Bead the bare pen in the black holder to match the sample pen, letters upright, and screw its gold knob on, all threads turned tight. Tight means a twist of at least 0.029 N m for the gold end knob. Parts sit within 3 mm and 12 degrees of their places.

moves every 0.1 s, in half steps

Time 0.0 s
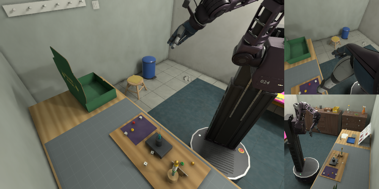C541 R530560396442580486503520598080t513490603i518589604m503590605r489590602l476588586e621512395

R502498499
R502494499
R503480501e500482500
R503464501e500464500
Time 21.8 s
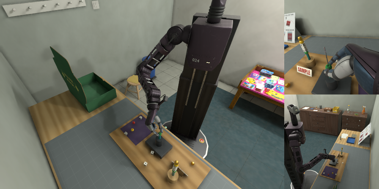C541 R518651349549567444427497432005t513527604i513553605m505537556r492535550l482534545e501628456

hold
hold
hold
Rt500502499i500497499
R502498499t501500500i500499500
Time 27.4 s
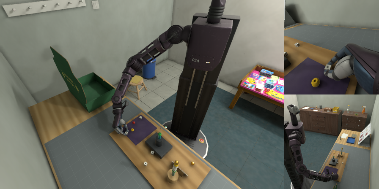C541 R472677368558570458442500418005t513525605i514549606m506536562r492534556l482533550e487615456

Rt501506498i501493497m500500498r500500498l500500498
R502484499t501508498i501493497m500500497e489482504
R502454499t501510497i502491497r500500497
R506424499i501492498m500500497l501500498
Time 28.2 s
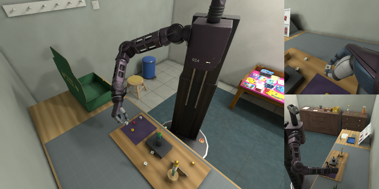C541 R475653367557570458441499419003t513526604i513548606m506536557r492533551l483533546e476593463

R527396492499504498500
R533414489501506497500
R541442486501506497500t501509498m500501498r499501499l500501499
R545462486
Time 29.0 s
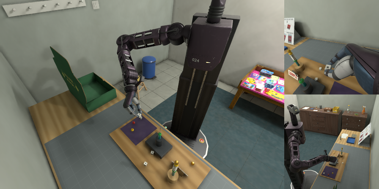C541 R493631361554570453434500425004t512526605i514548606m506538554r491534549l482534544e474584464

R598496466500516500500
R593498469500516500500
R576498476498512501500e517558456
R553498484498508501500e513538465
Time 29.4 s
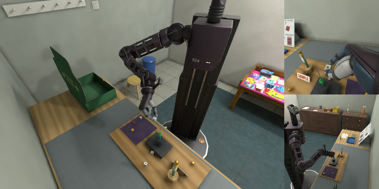C541 R511630355549570447427500432004t512526605i514548606m506538554r492535549l482534544e477598455

R527500492
R508500498
hold
hold
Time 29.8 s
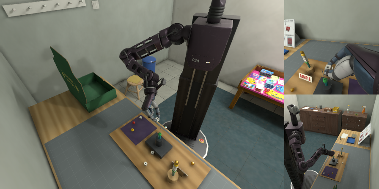C541 R514630354548570446425499433004t512526605i514548606m506538554r492535549l482534544e478600452

R514500483499504498500
R525502467498506497500
R523508471498504497500
R512514484499502498500
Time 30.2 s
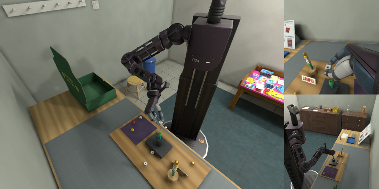C541 R517631349547568444424500435004t512526605i514548606m506538554r492535549l482534544e480605447

R504516495t502509498r500501499
R502520499500502500500
R503536501
R504548500
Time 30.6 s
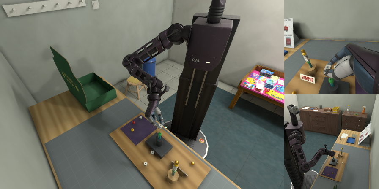C541 R518636349547568444423500436004t513526605i514548606m506538554r492536548l482534544e482608447

R502554499
R502552499e510514506
R503540501e507510505
R503524501
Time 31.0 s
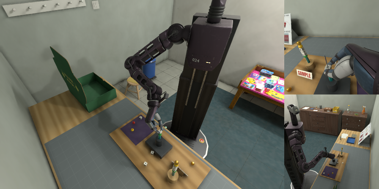C541 R518647349547568444423501436004t513526605i514548606m506538554r492536548l482534544e484612448

R502512499
hold
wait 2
Rt501505499i501496499
R500496500t499500500i500499500
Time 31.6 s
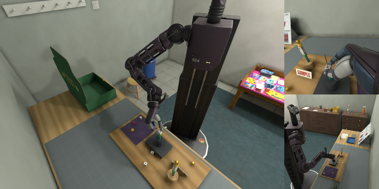C541 R518648349547568444423501436004t513526605i514548606m506538554r492536548l482534544e485613448

Rt500498500i500502500
R499494503t500496500i499504500
R485484522500498500500t500490499i499512499m500500502r500500501l500500501
R468470534500496500500i499512499m500499504l500499503
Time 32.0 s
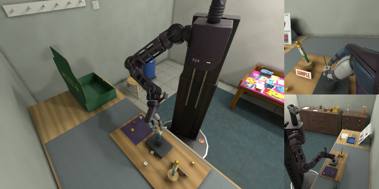C541 R516646350547568444423500436011t513522605i513553606m506538554r492536548l482534544e483610450

R459456509500488500500t500496500i500508500m500500504r500498505
R456450467501480502500t500501500i500502500m500500505
R448466433503474501500m500500505r500500503l500500501
R443488415503470501500r500500503l500500501
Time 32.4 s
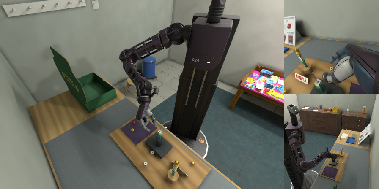C541 R507638346554569451432501427018t513518604i513560606m506537560r492534553l482533547e477599448

R445508423501474502500r500500502l500500501
R454522439499480503500r500500502l500500501e490456430
R465534451499482503500r500500501l500500501e495452425
R474548466499488503500l500500501e503470432
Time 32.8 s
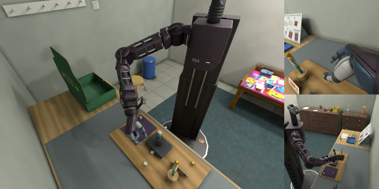C541 R497642333561569461446500416017t513519604i513560605m506537562r492534555l482533548e475590432

R484564479499494503500e515514457
R491580489501496502500l501500501e530566483
R497594495501496502500
R501600502
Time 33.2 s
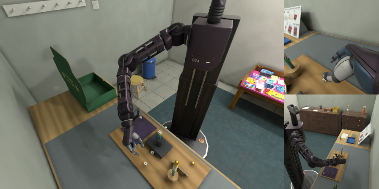C541 R494658329562570463449500414017t513519604i513560605m506537562r492534555l482533549e480600426

R504588503500498500500
R504566503
R504534503
hold
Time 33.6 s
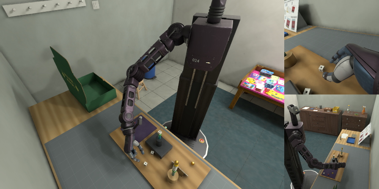C541 R494672330563569464450500413017t513518604i513560605m506537562r492534555l482533550e489614425

hold
hold
hold
R515512487t500501500i500498500
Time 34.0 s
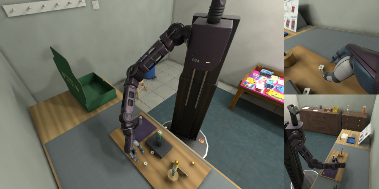C541 R494672330562570464450500413017t513518604i513560605m506537562r492534555l482533550e489614425

R527526474t500506499i501494499m500500499r500500499l500500499
R531530473t500503500i500498500m499500500r500500501l500500501
R526526481t500504499i500496499r500500499l500499500
R515514489t499498500i499501500r500500501l500500501
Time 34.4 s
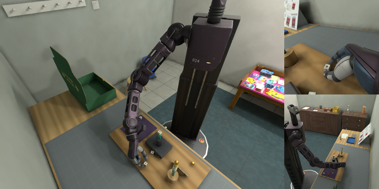C541 R499677325562569464450500413012t513522604i513557605m505537562r492534555l482533550e496618419

Rt499499500
R503500501
hold
hold
Rt500504500i500496500
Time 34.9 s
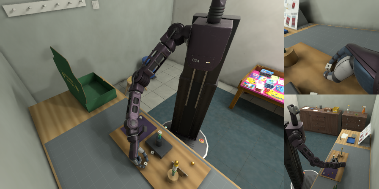C541 R500678324562570464450500413013t512521604i513557605m505537562r492534556l482533550e497618418

hold
hold
Rt500503500i500496500
Rt500503500i500496500
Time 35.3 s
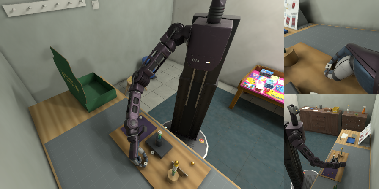C541 R500678324562570464450500413006t512526604i513552605m505537562r492534556l482533550e497618418

Ri500496500
Rt500503500i500496500
Rt500501500i500498499
Rt501506499i501494498m500500498r500500498l500500498
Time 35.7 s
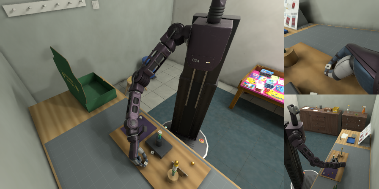C541 R500678324562570464450500413004t512526604i513550605m505537562r492534556l482533550e497618418

Rt501506498i501493497m500500497
Rt501508498i501493498r500500497l501500498
Rm500500497l501500498e508508502
Rr500500498e515516506
